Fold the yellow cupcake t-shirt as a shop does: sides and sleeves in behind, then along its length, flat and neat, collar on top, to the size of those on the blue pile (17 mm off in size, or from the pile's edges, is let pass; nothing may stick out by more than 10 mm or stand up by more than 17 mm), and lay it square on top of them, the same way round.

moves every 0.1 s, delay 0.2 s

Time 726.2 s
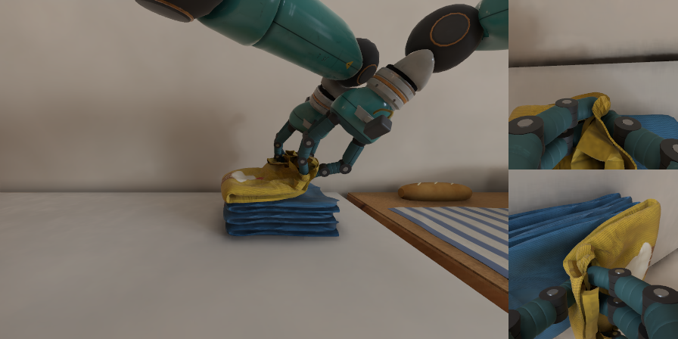C510 R523515339440572535421439490002t500483645i512502646m488501646e618459276 L518515374461573557591540511000t500512644i512498646m488495645e486468290 E500510

hold
hold
hold
hold
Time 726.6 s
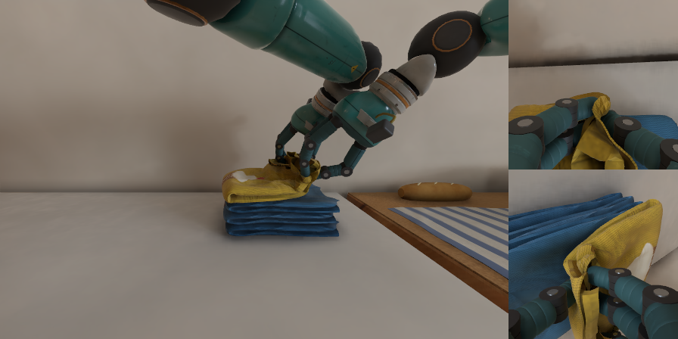C510 R524516340439572535422438490002t500483645i512502646m488501646e619460275 L519516374461572557591540512000t500512644i512498646m488495645e489469288 E500510

hold
R499497499 L499498499
R498495499 L499496499499500500500
R497494498 L499494498
R498494497 L500494496499500500500
R499494497 L499494497498499500500
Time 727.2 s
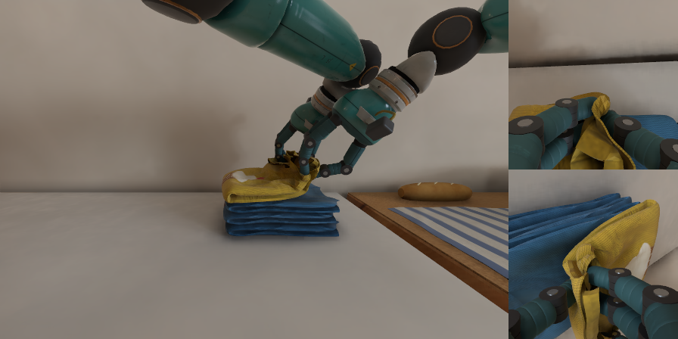C510 R523515339439572535422439490002t500483645i512502646m488501646e619460275 L518515374461572557591540511000t500512644i512498646m488495645e488469289 E500510

R499495496499500500500 L500495496
R499497495 L501497495499500500500
R500498495499499500500 L500499496499500500500
R501500496 L501500496498499500500
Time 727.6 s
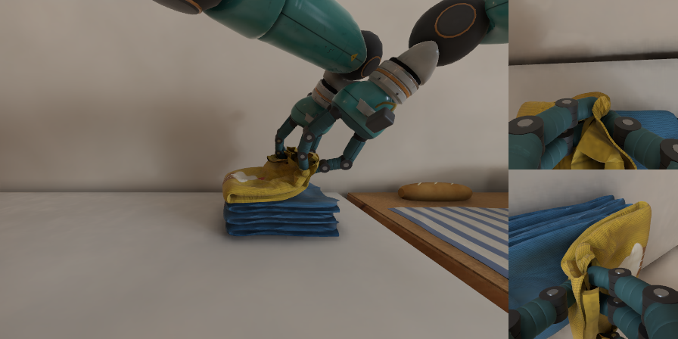C510 R523512338439572534422439490002t500483645i512502646m488501646e619459275 L519513372460574555591541511000t500512644i512498646m488495645e487467289 E500510

R502500496499499500500 L503500496
hold
hold
hold
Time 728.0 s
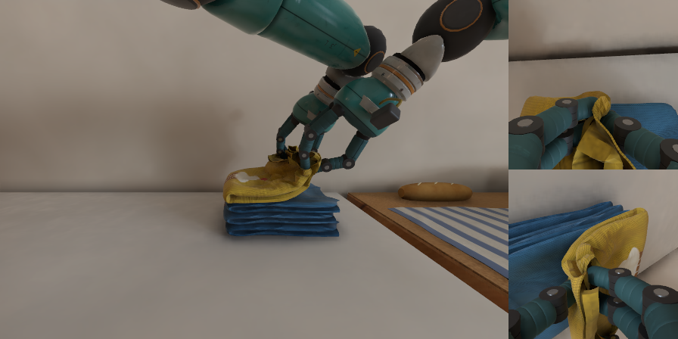C510 R523512336439572533422438490002t500483645i512502646m488501646e619458274 L519513370460575553591541511000t500512644i512498646m488495645e487466289 E500510

hold
hold
R501502500500500501500 L501502500
R503504500500500502500 L502505500
R504506500500501503500 L503507500501500499500
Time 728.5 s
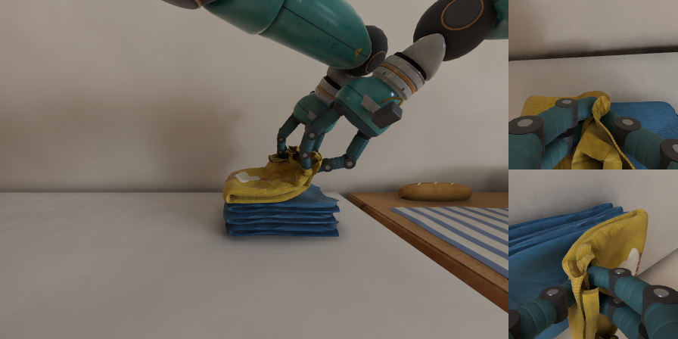C510 R523512336439572532422438490002t500483645i512502646m488501646e619458274 L519513370460575553591541511000t500512644i512498646m488495645e487466289 E500510

R505506501500501504500 L504507500502501499500
R505508501500500504500 L504507501
R505508501500500504500 L504508501501500499500
R504509500500501504500 L504508500502500499500
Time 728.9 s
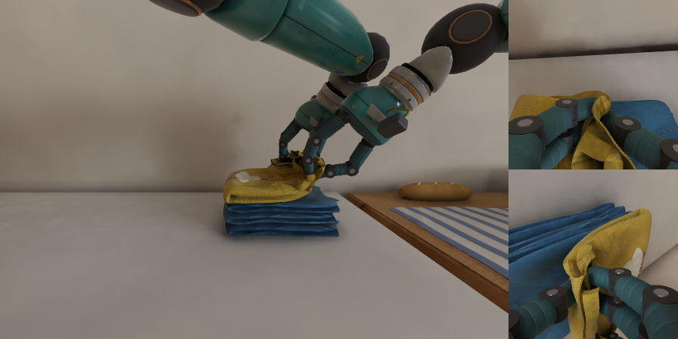C510 R525514336436569533425435491002t500483645i512502646m488501646e621460273 L521515370461574555591540511000t500512644i512498646m488495645e488467289 E500510

R504509500500501503500 L504508501502501499500
R504509501500501503500 L503508501502501499500
R504508501500501503500 L503508500502501499500
R503507500501500503500 L502507500
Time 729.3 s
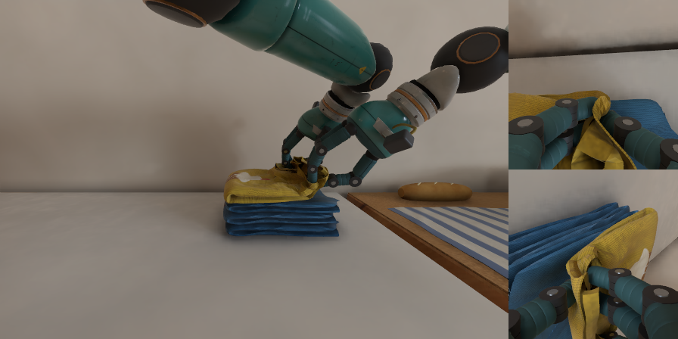C510 R526518336432566533428431491002t500483645i512502646m488501646e623463271 L523519371462573557592538511000t500512644i512498646m488495645e489470288 E500510

R503506500 L502505501501500500500
R502504500500500501500 L502503500501500500500
hold
hold
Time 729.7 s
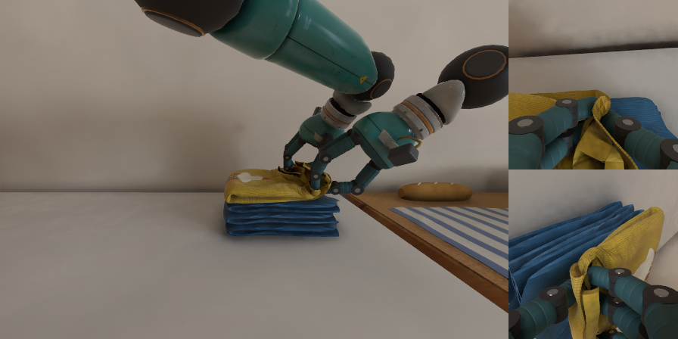C510 R528521336430563534431428491002t500483645i512503646m488501646e624466270 L524522371463572558592537512000t500512644i512498646m488495645e489471288 E500510

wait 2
Rt500514494i500490494m500489494 Lt500487494i500510495m500507496
Rt500508497i500500497m500499497 Lt500495498i500500499m500499499
Rt500501500i500511500m500512500 Lt500504501i500488501m500490501
Rt500497501i500516501m500517500 Lt500508502i500484501m500487502
Rt500495502i500515502m500517501 Lt500509502i500484501m500487502
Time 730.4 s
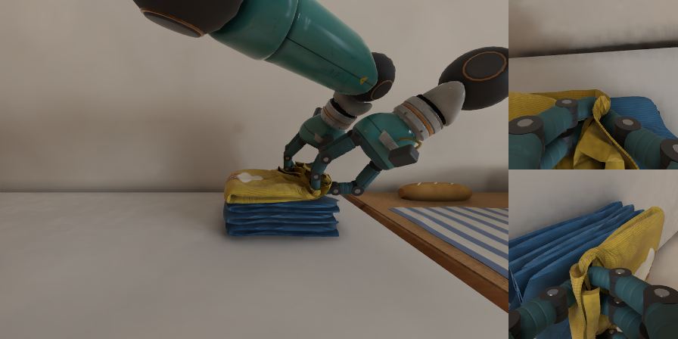C510 R528521336430563534431428491003t500483644i512503646m488502646e624466270 L524522371463572558592537512000t500512644i512497646m488494645e488471289 E500510

Rm500510500 Lt500506501i500490501m500492501
Rt500498500i500503500m500504500 Lt500502500i500496500m500497500
Rm500500501
Rm500499501
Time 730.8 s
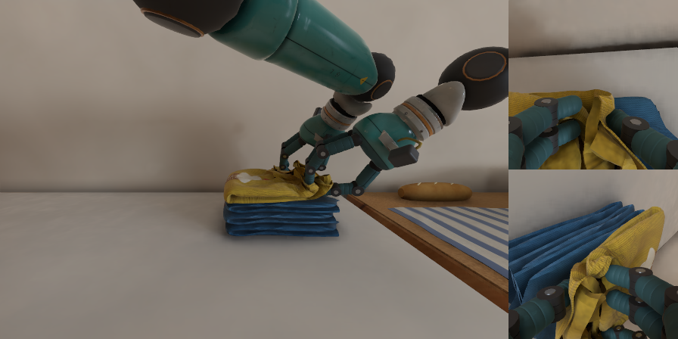C510 R528521336430563534431428491022t500480646i512519647m488519646e624466269 L524522371463572558592537512022t500520646i512481647m488481647e488471289 E500510

Rm500499500
L500499501
hold
hold
R500499500
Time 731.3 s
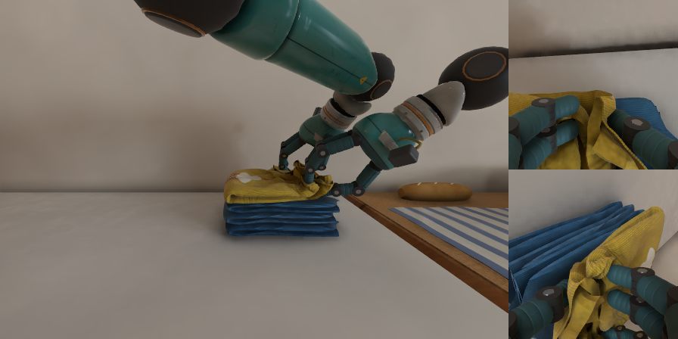C510 R528521336430563534431428491023t500479645i512519646m488519647e624466269 L523521371463572558592537512022t500520645i512481647m488481647e489471288 E500510

L500499500
hold
hold
hold
hold
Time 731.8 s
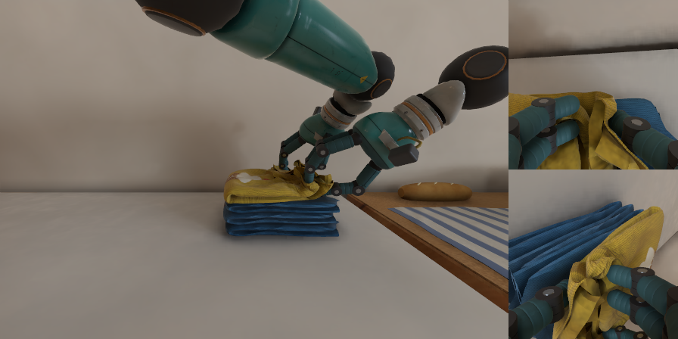C510 R528521336430563534431428491023t500479645i512519646m488519647e624466269 L523521371463572559592537512022t500520645i512481647m488481647e489471288 E500510

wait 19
R503499500500500499500 L502500500500500499500
R505499500 L504499500501500497500
R507499501500500498500e502494497 L506499500501500497500
R507500501500500497500 L506499501501500496500
R508500501501500497500 L508499501501501496500
R509499501501500497500 L508498501502501495500
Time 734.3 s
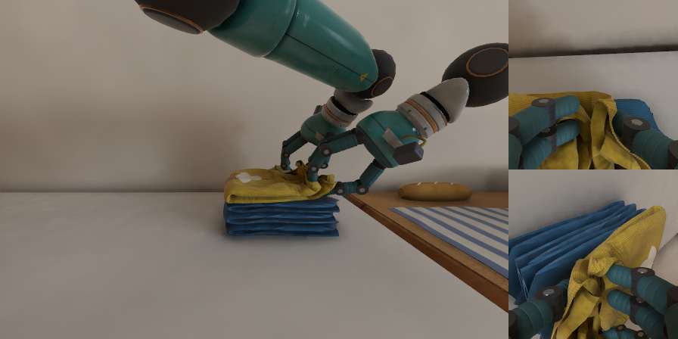C510 R530520337431564534430429491023t500479645i512519646m488519647e625464269 L525521371465573559593535512022t500520645i512481647m488481647e488471289 E500510

R509500501500500497500 L509500500502500495500
R509500501500500497500 L508499501501500495500
R509500501500500496500 L509500500501501495500
R508500501501500496500 L508499501502500495500
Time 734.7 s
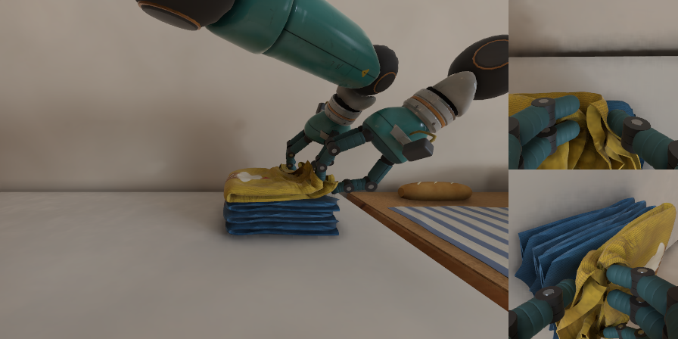C510 R534520337434567534426433491023t500479645i512519646m488519647e626462267 L529520371471574561596527512022t500520645i512481647m488481647e488470289 E500510

R507500501501501496500 L508499501501500495500
R507500501500501497500 L508499500501500495500
R507500500500500497500 L507499500501500495500
R506501500500499497500 L505500501501500496500
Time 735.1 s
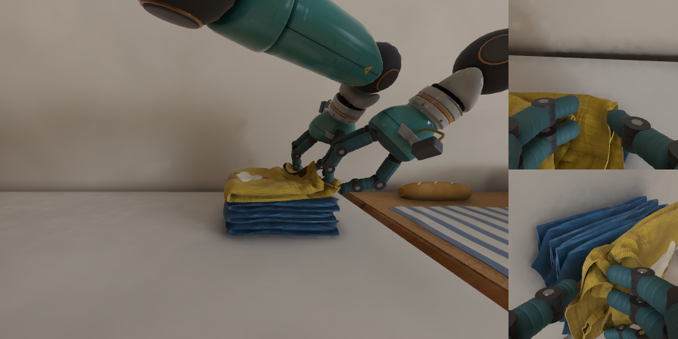C510 R537520337438570535423437491023t500479645i512519646m488519647e626461266 L532520372477575562597520512022t500520645i512481647m488481647e488469289 E500510

R504501501500500497500 L504500501501500497500
R503501501500500498500 L504500500501500497500
R502500500
hold
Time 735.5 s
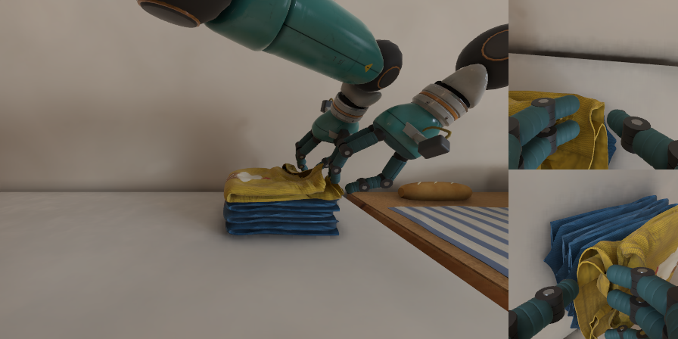C510 R540521338441573535420440491023t500479645i512519646m488519647e626461266 L535520372481575564598514513022t500520645i512481647m488481647e487469290 E500510

hold
hold
hold
hold
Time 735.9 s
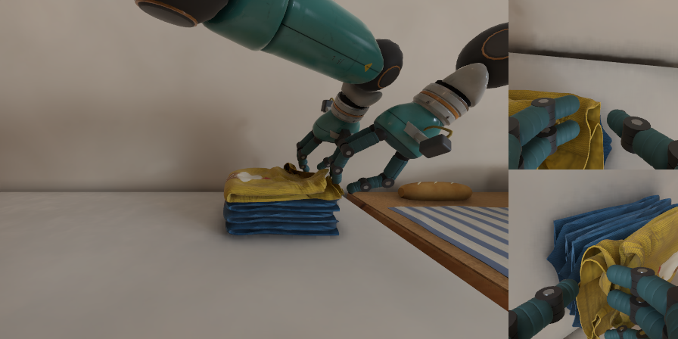C510 R540521338442573535420441490023t500479645i512519646m488519647e626461266 L536519372482575564598512513022t500520645i512481647m488481647e486469290 E500510

hold
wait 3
R502495500501500498500t500497500i500504500m500504500 L501494500500500499500t500504500i500496500m500496500
R503489499501500496500 L501489499499501498500
R503484499501500495500t500497500 L500485499499501498500i500497500
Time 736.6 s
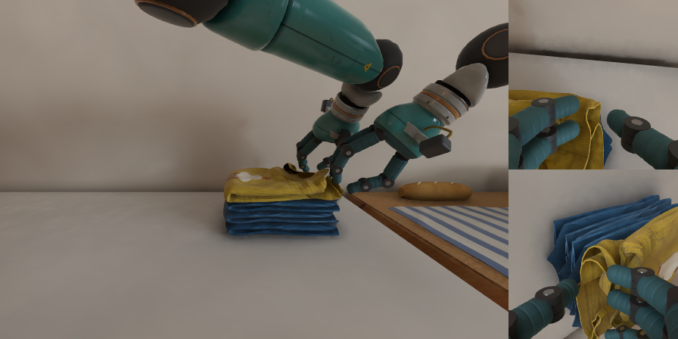C510 R540521338442573535420441490023t500479645i512519646m488519647e626461266 L536519372482575564598512513022t500520645i512481647m488481647e486469290 E500510

R502483499501500495500t500496500i500504500m500504500 L499483498499500498500t500504500i500497500m500496500
R501482498500500494500t500488500i500511500m500512500 L499481497499500497500t500511500i500489500m500489500
R500481497499499492500t500481500i500519500m500519500 L498481497499500496500t500519500i500481500m500481500
R498481496499499492500t500483500i500517500m500517500e494486504 L495481497499500496500t500517500i500483500m500482500
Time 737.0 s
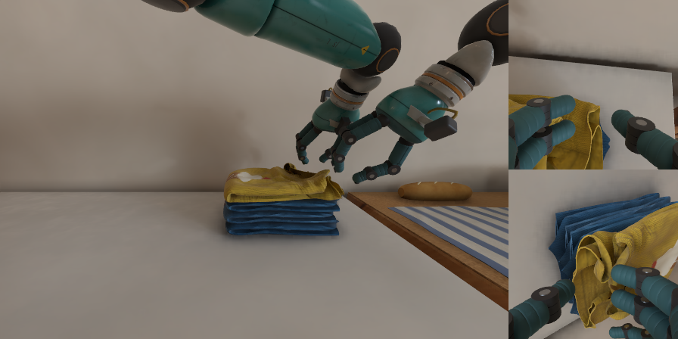C510 R542515337447576536416447489030t500476645i512523647m488523647e626458265 L536513371485576563599510512030t500524646i512477647m488477647e484465292 E500510

R498483496499499492500 L493481496499500497500m500488500
R498484496499499492500 L492482495499500497500i500495500
R498487496499499493500 L492485495499500497500
R498488496500499494500 L491487495499500497500
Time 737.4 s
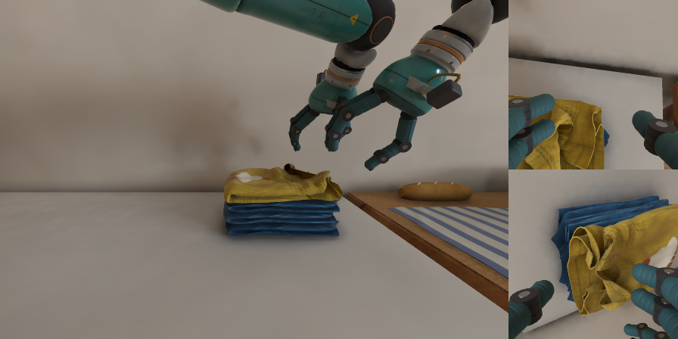C510 R541507336456583535411457489066t500457645i512541647m488541647e624453266 L534505370489577562599504512066t500543646i512459647m488459647e477458295 E500510

R498491496500500495500m500501500 L492489496
R498495498500500497500 L496493498
R499498499
L500501500
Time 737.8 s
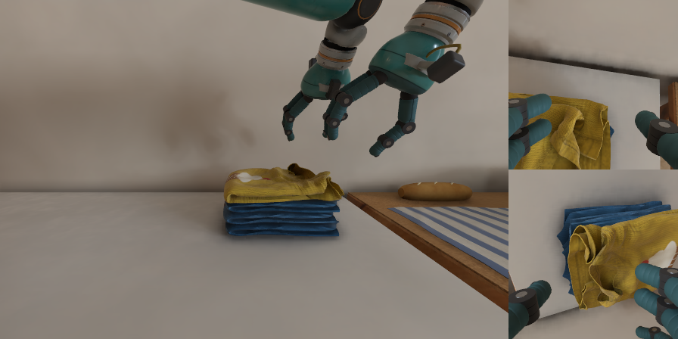C510 R541502334464587534407465489069t500456645i512542647m488542647e622450268 L530499368492579561599500512069t500544646i512458647m488457647e469454297 E500510

hold
hold
L500500500500500499500
L500500500
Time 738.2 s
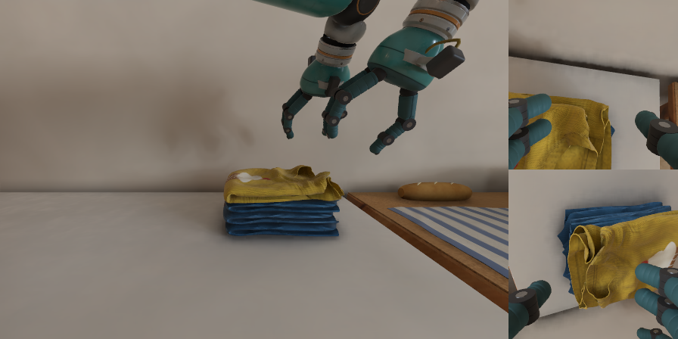C510 R541501334464587534407466488070t500456645i512542647m488543647e622450268 L530499367492579561599501512070t500544646i512458647m488457647e469454297 E500510

hold
hold
Rt500501500i500499500m500499500
R500501501499499502500t500509500i500491500m500491500
R500501501498499503500t500512500i500488500m500488500
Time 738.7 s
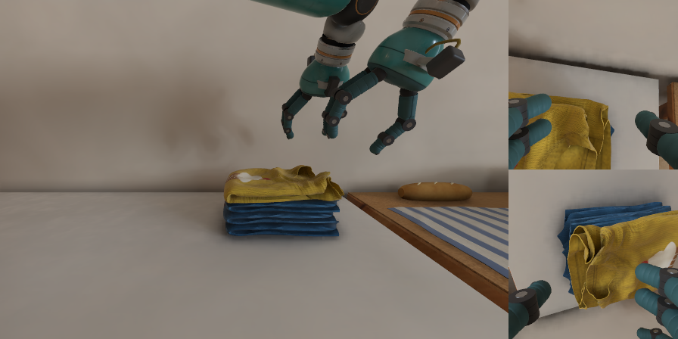C510 R541501334464587534407466488070t500456645i512542647m488543647e622450268 L530499367493579561599500512070t500544646i512458647m488457647e468454297 E500510

R499501501497499504500t500512500i500488500m500488500
R498501501497499505500t500501500i500499500m500499500
R498503501497499505500t500506499i500496499m500495499
R499504501496498506500t500503500i500496500m500496500
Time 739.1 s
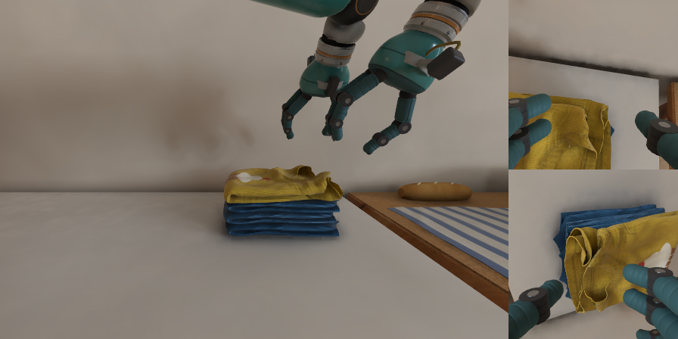C510 R540502334460586531409461488047t500467645i512531647m488532647e622450268 L530499367493579561599500512070t500544646i512458647m488457647e468454297 E500510

R497505501496498506500t500505500m500495500
R496506502496498506500t500501500i500499500m500499500
R496506502496498507500t500507499i500495499m500495499
R495507501496498507500t500502500i500498500m500498500
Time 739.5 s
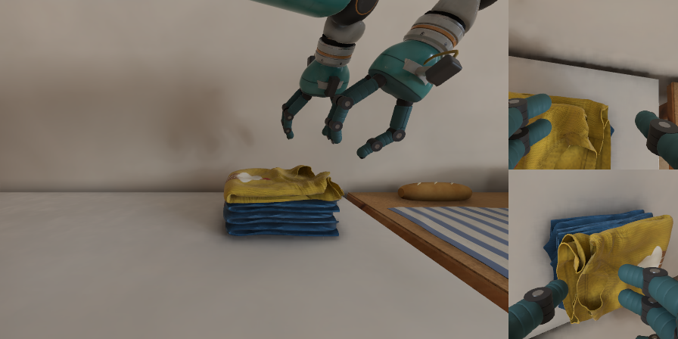C510 R539504334452584525413453488040t500471645i512528647m488528647e622453268 L530499367493579561599500512070t500544646i512458647m488457647e468454297 E500510

R494508502496498507500t500505499i500495499m500495499
R494509502496498507500t500498501i500500501m500500501
R494509502496499507500
R494509502496499507500t500501501i500498501m500498501
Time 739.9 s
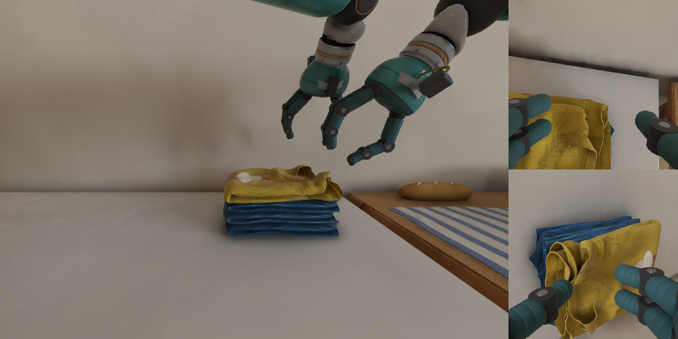C510 R536507335442580518418443489033t500475645i512525646m488525646e622456270 L530499367493579561599500512070t500544646i512458647m488457647e468454297 E500510

R493510502496498507500t500504499i500497499m500497499
R492511502496497507500t500502500i500498500m500498500
R491511502496497506500t500501500i500499500m500499500
R491512502496498505500e495510508
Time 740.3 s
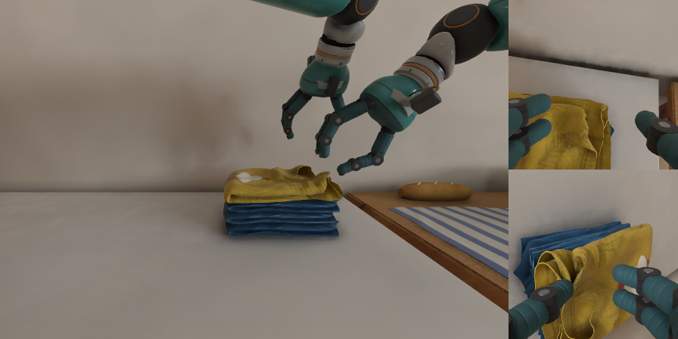C510 R533511336434574511425434491030t500476645i512523646m488523646e622461272 L530499367493579561599500512070t500544646i512458647m488457647e468454297 E500510

R493513501497498504500e496508506
R496512501499498503500
R498511501500499502500
R499513500
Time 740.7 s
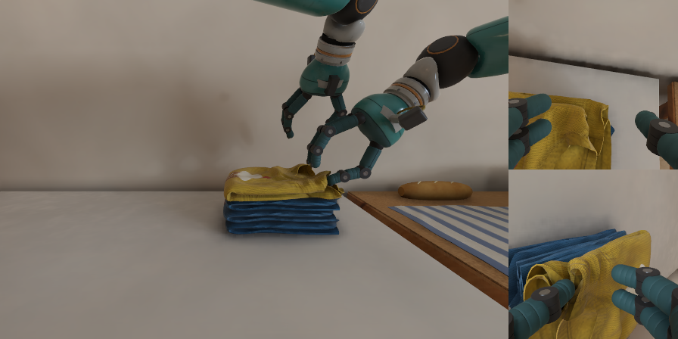C510 R530516336428569505431428491030t500476645i512523647m488523647e619466276 L530498367493579561599500512070t500544646i512458647m488457647e468453297 E500510

R500507500
hold
hold
Rt500499500
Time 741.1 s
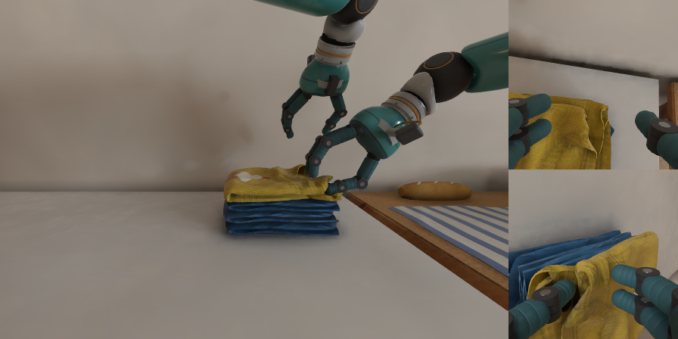C510 R529520336427569505431428491030t500476645i512523647m488523647e619468276 L530498367493579561599500512070t500544646i512458647m488457647e468453297 E500510

R500502500
R500503500
R500503500
R500503500
R500504500
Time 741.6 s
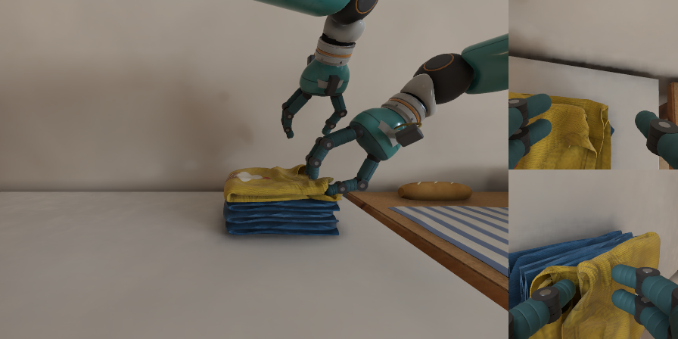C510 R529520336427569505431428491029t500477645i512523647m488523647e619468276 L530499367493579561599500512070t500544646i512458647m488457647e468453297 E500510

hold
Rt500496501
R499503500t500496502
Rt500495502
R500503499
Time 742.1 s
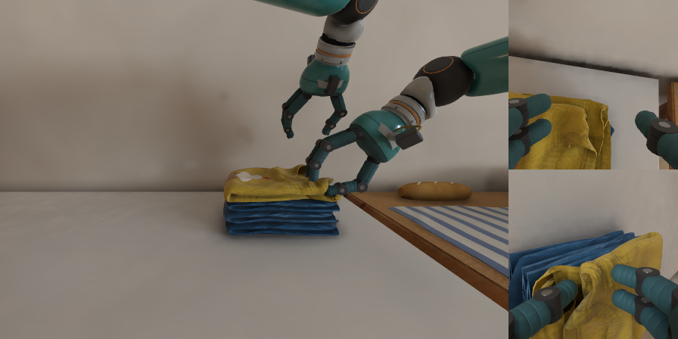C510 R530521336427569505431428491028t500478644i512523647m488523647e619469276 L530499367493579561599500512070t500544646i512458647m488457647e468453297 E500510

R500503499t500493502
R499504500499500500500
Rt500492502
Rt500491502
hold
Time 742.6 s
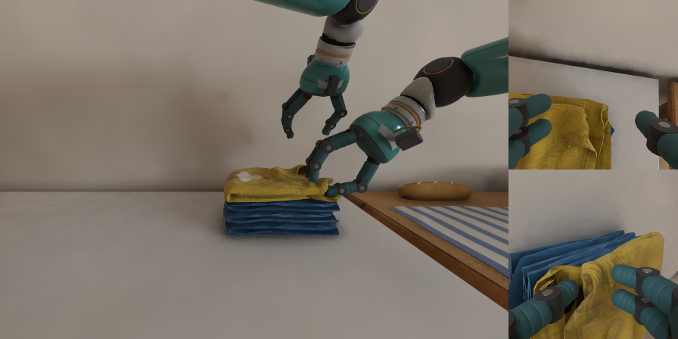C510 R530522336428569505431428491027t500479645i512523647m488523647e619469276 L530499367493579561599500512070t500544646i512458647m488457647e468453297 E500510

Rt500490503
R500500500500500500500t500489503
hold
Ri500499500m500499500
R500502501
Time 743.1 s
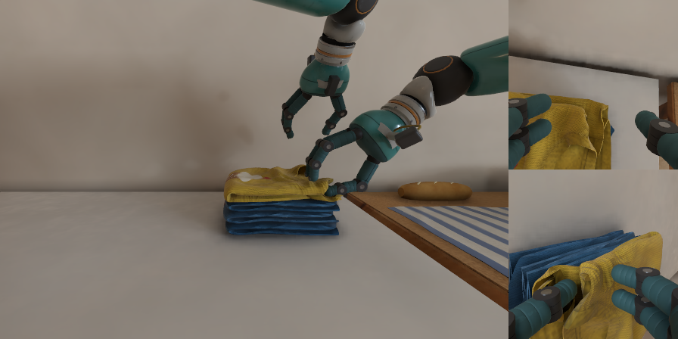C510 R530521336428569505431428491029t500477646i512523647m488523647e619469276 L530499367493579561599500512070t500544646i512458647m488457647e468453297 E500510

R500501502
R500501504
R500501505
R499501505t500493501
R498501505
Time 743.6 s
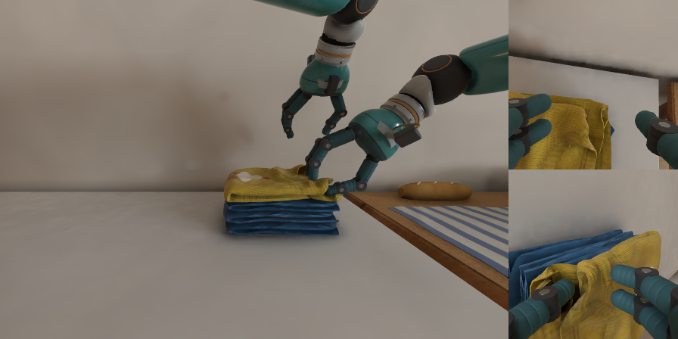C510 R529521337428569505431428491030t500476646i512522647m488522647e619469277 L530498367493579561599500512070t500544646i512458647m488457647e468453297 E500510

R498501505t500495501
R498502505
R498502504t500496501
Rt500497501
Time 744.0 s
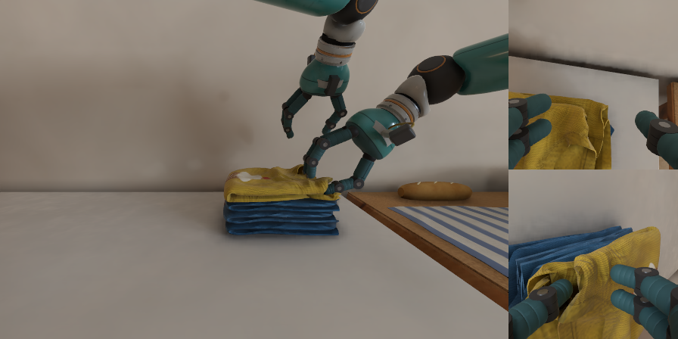C510 R529520339428569504431428491031t500474646i512522647m488522647e618469278 L530498367493579561599500512070t500544646i512458647m488457647e468453297 E500510

hold
Rt500498501
hold
R499499501
R499497501t500498500
R498496501
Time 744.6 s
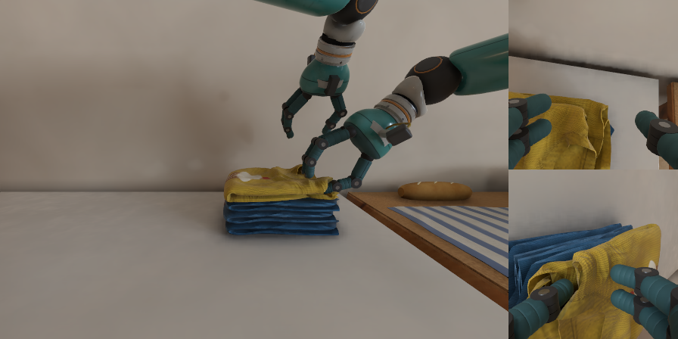C510 R528520340428569505431428491030t500475646i512522647m488522647e617469279 L530498367493579561599500512070t500544646i512458647m488457647e468453297 E500510

R498497501
R497498501t500501500
R496500501t500503500
R497500501t500503499
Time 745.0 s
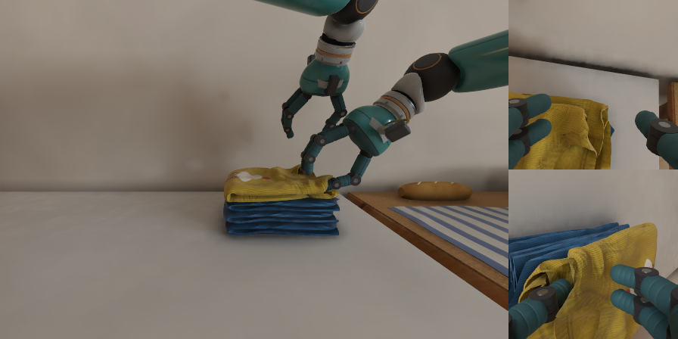C510 R528519340428569505431428491032t500473646i512522647m488522647e617469279 L530498367493579561599500512070t500544646i512458647m488457647e468453297 E500510

hold
hold
R500500500
Ri500499500m500499500
